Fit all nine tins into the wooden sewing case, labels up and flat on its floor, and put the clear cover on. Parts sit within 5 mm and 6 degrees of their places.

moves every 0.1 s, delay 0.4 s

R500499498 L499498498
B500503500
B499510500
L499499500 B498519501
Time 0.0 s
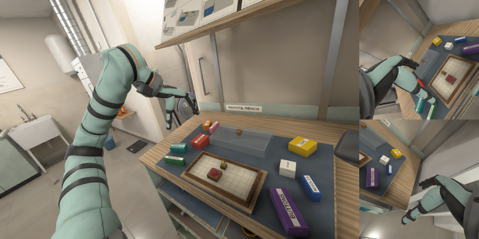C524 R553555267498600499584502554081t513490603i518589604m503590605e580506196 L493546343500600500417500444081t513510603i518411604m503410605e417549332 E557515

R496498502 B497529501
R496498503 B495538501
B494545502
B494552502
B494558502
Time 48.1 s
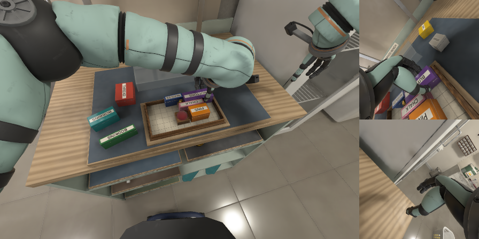C557 R601576341500600500594500535052t512507605i517571605m504572606e618520269 L523588332496600498528499404034t513488605i518441605m503441605e461525289 E497539

Lt500501500i500499500m500498500
Lt500501500i500498500m500498500
L499498498t500502500i500497500m500497500
L499493498t500505500i500492500m500492500
L498487499t500503500
L494482498t500500499
L489479495501500499500t500498500
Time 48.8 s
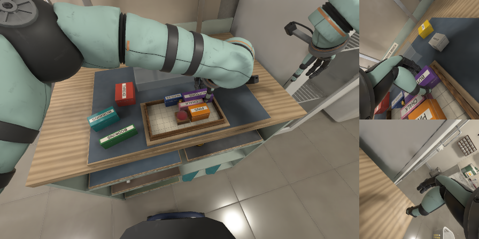C557 R601576341500600500594500535052t512507605i517571605m504572606e618520269 L523589332496600498528499404040t513490605i518438606m503438605e461525289 E497539

L480478492t500498500
L471479490500500499500
L464481488
L459483486500500499500
L457485486
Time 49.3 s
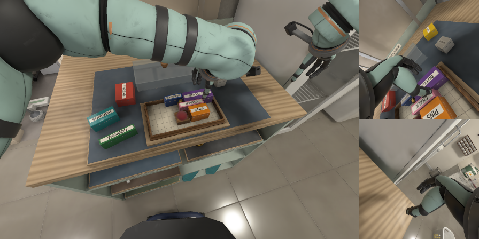C557 R601576341500600500594500535052t512507605i517571605m504572606e618520269 L518580331497600499528500404048t513491604i518431605m503431605e455519288 E497539

L458487486
L462489487
L467490488500499500500
L477492491
L486495495499500500500
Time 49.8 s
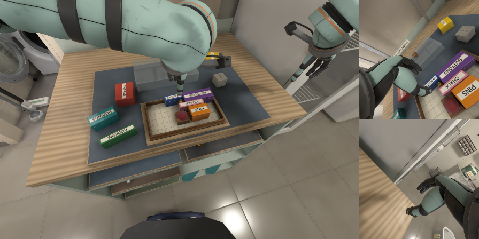C557 R601575341500600500594500535052t512507605i517571605m504572606e618520269 L497572324499600500528500404047t513491605i518431605m503431605e432510283 E497539

L493497497
L497498499500500500500
hold
hold
B500500501
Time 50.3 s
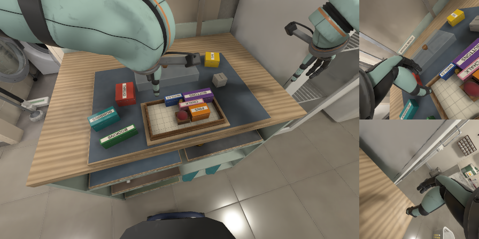C557 R601576341500600500594500535052t512507605i517571605m504572606e618520269 L486569320500600500528500404047t513491605i518431605m503431605e422508279 E497539

B498501511
B494503528
B490504544
B489505552
L498498497 B489505552
B490504544
B494502528
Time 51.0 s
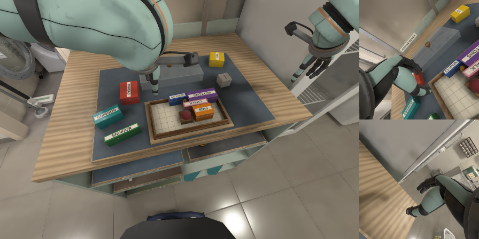C557 R601576341500600500594500535052t512507605i517571605m504572606e615519270 L486569320500600500528500404047t513491605i518431605m503431605e418508275 E497539

hold
hold
hold
hold
hold
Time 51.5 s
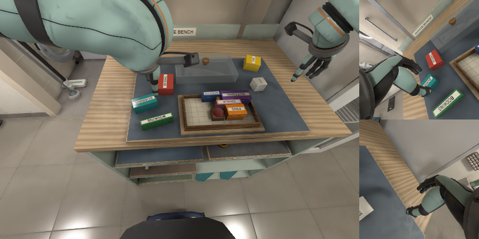C556 R601575341501600500594499535052t512507605i517571605m504572606e619520270 L486569320500600500528500404047t513491605i518431605m503431605e422508280 E497539

hold
hold
hold
R495500501500502500500 L495500499500499500500t500503500i500497500m500497500
R489501503500504500500 L488501498500498500500
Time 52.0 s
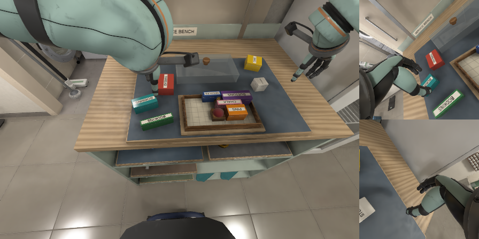C557 R601575341500600500594500535052t512507605i517571605m504572606e618520269 L486569320500600500528500404047t513491605i518431605m503431605e421508279 E497539

R480503508500505500500 L478504497500497500500t500502500i500497500
R473505512500506500500 L469506497500496500500
R467507515500508500500 L462507497500495500500
R465508515501508500500 L459507496500495500500
R470507513501507500500 L461508496500496500500
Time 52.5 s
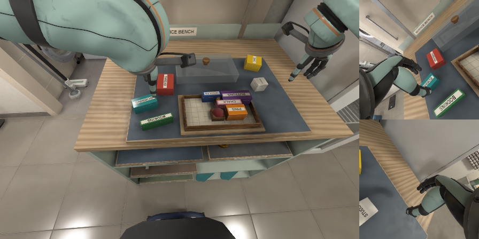C557 R598577343500600500595500532052t512507605i517571605m504572606e614520274 L482570320500600500530500405052t513493605i518429606m503428605e417508277 E497539

R478505509500506500500 L467507496500496500500
R488503504500504500500 L477505497499496501500
R496501501 L487503498
L495502498500499500500
R500498499
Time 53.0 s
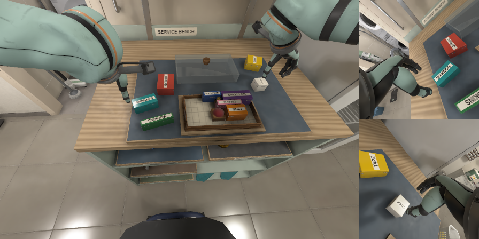C557 R581581350500600500598500518052t512507605i517571605m504572606e600522286 L463574318501600501538500407053t513493605i518428606m503428605e402513269 E497539

hold
L499498499
R500499499
R500504499 L500498499
R500509499t500503500i500497500m500497500
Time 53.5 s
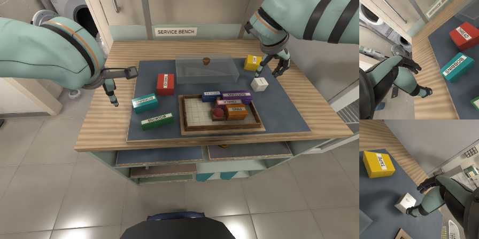C557 R579582352500600500599500516052t512507605i517571605m504572606e598522288 L457576317500600500541500409053t513493605i518428606m503428605e399514268 E497539

R499513499t500505500i500494500m500495500
R498515498t500505500m500495500
R499511498t500504500i500495500m500495500
R500506499t500504500i500495500m500495500
R500502499501500500500t500504500i500495500m500495500
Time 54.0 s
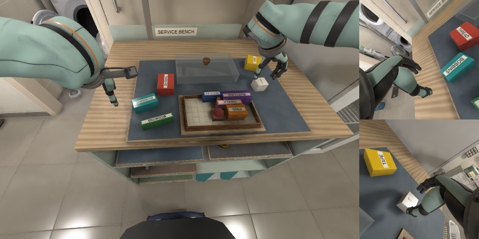C557 R579586352500600500599500516047t512509605i517569605m504569606e599524288 L457576318500600500541500409053t513493605i518428606m503428605e399514268 E497539

Rt500504500i500496500m500495500
Rt500500499i500501500m500499500
Rt501506499i500497500m500498499
Rt501512498i500493499m500497499
Rt501516497i500490498m500495498
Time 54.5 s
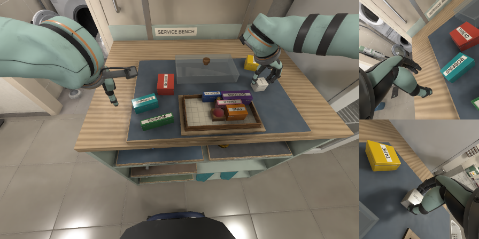C557 R579590351500600500599500516037t513513604i517563605m504563606e599526289 L457576318500600500541500409053t513493605i518428606m503428605e399514268 E497539

hold
Rt501515497i500490498m500493498
hold
Rm500494499
R499495498
R498490498
R492483495500501500500
R484478491
R474475486500501500500
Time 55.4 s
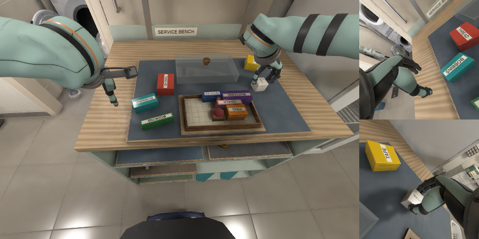C557 R579590351500600500599500516034t513515604i518561605m504562605e599526289 L457576318500600500541500409053t513493605i518428606m503428605e399514268 E497539

R464475482
R458478479499502500500
R455482477
R454487477499502500500
R454492477
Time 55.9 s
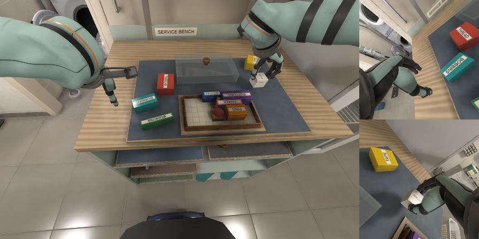C557 R570580347500600501599500514034t513515604i518561605m504562605e594519288 L457576317500600500541500409053t513493605i518428606m503428605e399514268 E497539

R455496477500501500500e471500510
R455499477500502500500
R457502478
R462505480499502501500e468502507
R471507484e475503505
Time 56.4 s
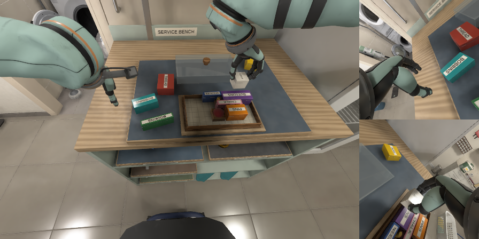C557 R545574335500600500599500512034t513515604i518561605m504562605e581513292 L457576318500600500541500409053t513493605i518428606m503428605e399514268 E497539

R482507489e485507505
R491506494e491509505
R497503497500500500500
hold
hold
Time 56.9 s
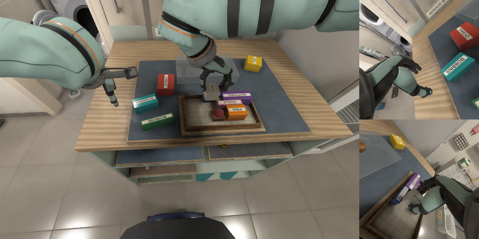C557 R526577324500600500600500509034t513515604i518561605m504562605e567514295 L457576318500600500541500409053t513493605i518428606m503428605e400514268 E497539

hold
hold
R502499500
hold
R502499499
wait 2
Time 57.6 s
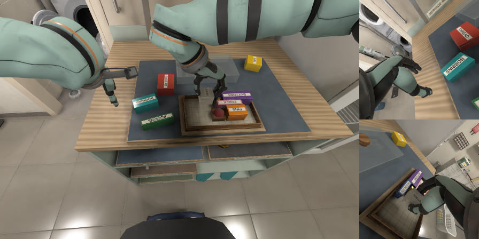C557 R524578324500600500600500509034t513515604i518561605m504562605e566516295 L457576318500600500541500409053t513493605i518428606m503428605e399514268 E497539

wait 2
R501500498
R501501498500500501500
R501503499
R501504499
R500504499
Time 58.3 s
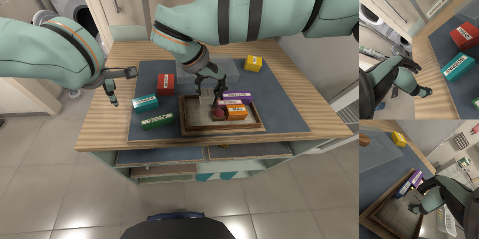C557 R524579324500600500600500509034t513515604i518561605m504562605e567516295 L457576318500600500541500409053t513493605i518428606m503428605e399514268 E497539

R500504499
R501503500
R501503501
R501504501
R501504500
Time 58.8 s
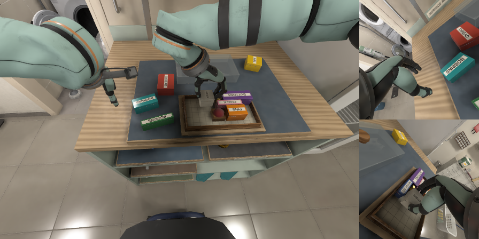C557 R524581324500600500600500508034t513515604i518561605m504562605e567518296 L457576318500600500541500409053t513493605i518428606m503428605e399514268 E497539

R500504499
R500504498
R501504498
R501504499
R500504499
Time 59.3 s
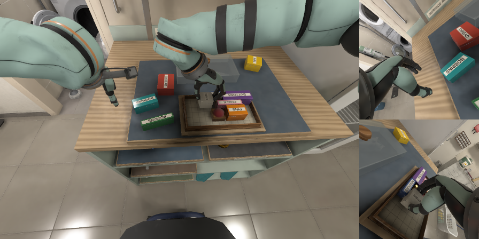C557 R525584324500600500600500508034t513515604i518561605m504562605e567520297 L457576318500600500541500409053t513493605i518428606m503428605e399514268 E497539

R500504499
R501504499
hold
hold
hold
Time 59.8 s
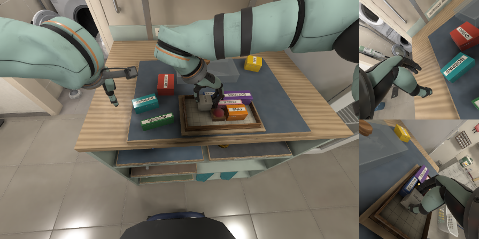C557 R524587324500600500600500508034t513515604i518561605m504562605e567522298 L457576318500600500541500409053t513493605i518428606m503428605e399514268 E497539

Rt500510499i499493499m500496499
Rt500502500i500498500m500499500
Rt500499500i500501500m500501500
Rt500499500i500502500m500502500
R500498499500500498500t500499500i500502500m500502500
R500496499500500493500t500498500i500503500m500503500
R499495499501500489500t500497500i500503500m500504500
R499495498501500486500i500503500m500503500
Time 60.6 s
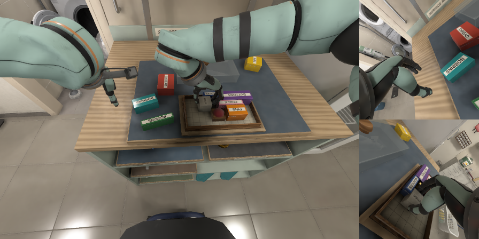C557 R525588324500600500600500509037t513513604i518562605m504563606e567522298 L457576318500600500541500409053t513493605i518428606m503428605e399514268 E497539

R500496498501500486500t500499500i500503500m500503500
R501496499501500489500i500502500
R503496500501500492500
R506498499
R507499499
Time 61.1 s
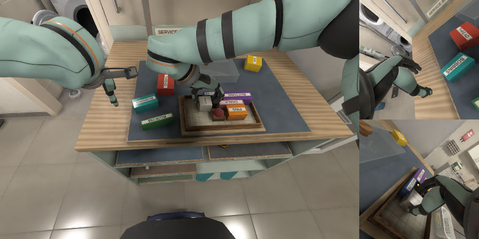C557 R525587324518598501598482508044t513510604i518566605m504567606e555518296 L457576318500600500541500409053t513493605i518428606m503428605e400514268 E497539

R507499499
R507498499
R506498500
R506499500
R505498499
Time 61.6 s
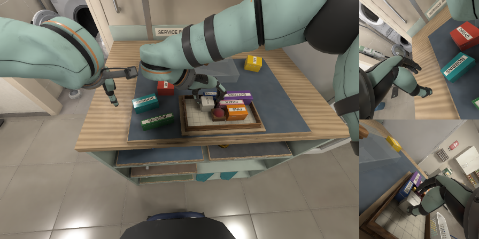C557 R527586324527596502596473508046t513510604i518568605m504569606e553517295 L457576318500600500541500409053t513493605i518428606m503428605e400514268 E497539

R501496499
R499496499t500501500
hold
hold
R501493500500499500500 L506500501
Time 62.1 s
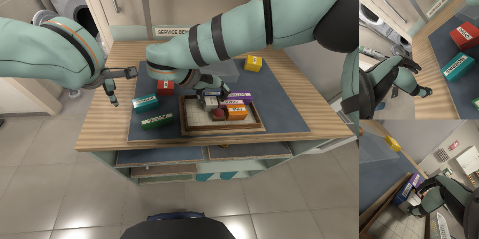C557 R530586324527596502596473508046t512510604i518568605m504569606e554516295 L457576318500600500541500409053t513493605i518428606m503428605e399514268 E497539

R503488501499497500500 L512502504
R509488507498493502500 L521504507500500501500
R515489514497488503500t500497500i500503500m500502500 L530505510
R523492522496485503500t500492500i500508500m500508500 L537506513
R528494528496484504500t500486500i500513500m500513500 L539506514
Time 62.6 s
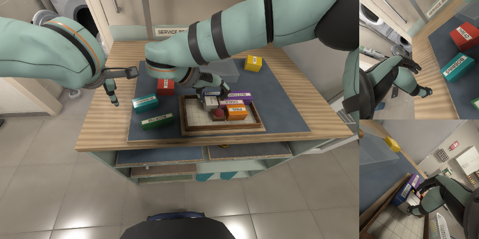C557 R529584325527596502596473509045t513511604i518568605m504569606e555514294 L459577318501600500541500409053t513493605i518428606m503428605e402514270 E497539

R530495530496484504500i500511500 L534506512
R530496531497483504500 L525505508
R530497532498483504500 L514503504
R531498532498483504500 L505500501
R531499532498483504500 L501499499
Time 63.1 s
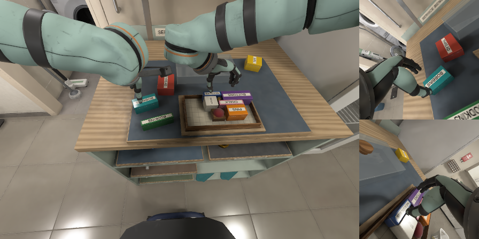C557 R539580336521598501592480535065t512500605i518578606m504578606e569511293 L476581325499600499541500409053t513493605i518428606m503428605e419515281 E497539

R530500532498483504500
R530501532499483504500
R531502532499483504500
R531502532499483504500
R530501532500483504500
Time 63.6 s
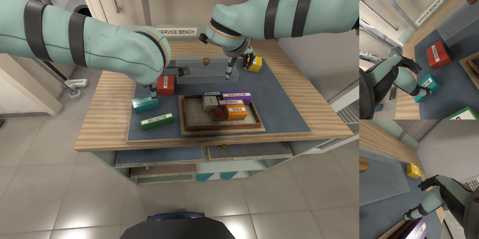C557 R556580355513599500577490563073t512496604i518582605m504582606e586515291 L481583328500600500541500409053t513493605i518428606m503428605e423516283 E497539

R529501532500483504500
R528502529500483504500
R523501523501483504500
R517500517501485504500
R510500510501491503500
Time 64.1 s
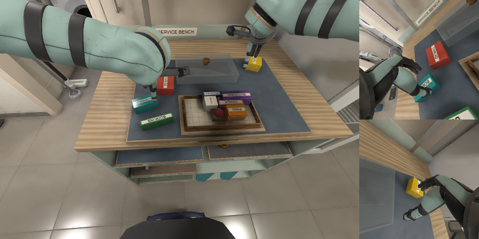C557 R572581374506600499553498585073t512496604i518582605m504582606e595524290 L481583327500600500541500409053t513493605i518428606m503428605e423516283 E497539

R504499503501496501500
R500498500 L499498499
hold
hold
hold
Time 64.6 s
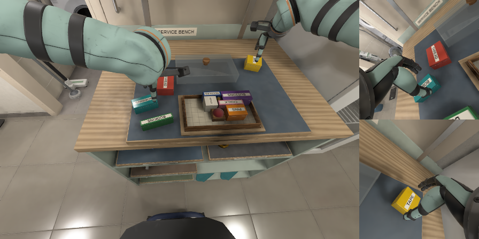C557 R581583384500600499530501595073t512496604i518582605m504582606e597530291 L481583327500600500541500409053t513493605i518428606m503428605e423516283 E497539

hold
hold
R498498498
hold
R498498498
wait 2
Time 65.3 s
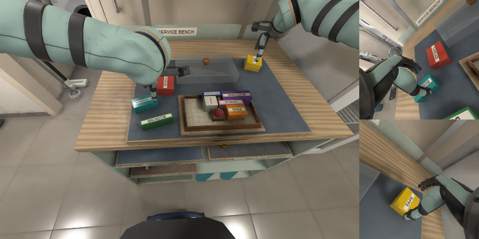C557 R581583384500600500530500595073t512496604i518582605m504582606e597530291 L481583328500600500541500409053t513493605i518428606m503428605e423516283 E497539

L499503499
L499509499t500497500i500502500m500503500
L499513498t500495500i500504500m500505500
L498515498t500495500i500504500m500505500
L498512499t500495500i500505500m500505500
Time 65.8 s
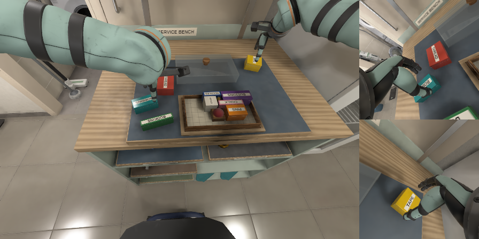C557 R581583384500600500530500595073t512496604i518582605m504582606e597530291 L481583328500600500541500409053t513493605i518428606m503428605e423516283 E497539

L499507499t500496500i500505500m500505500
L499502498t500496500i500505500m500505500
Lt500496500i500506500m500505500
Lt500501500i500506500m500501500
Lt500497499i500502499m500501499
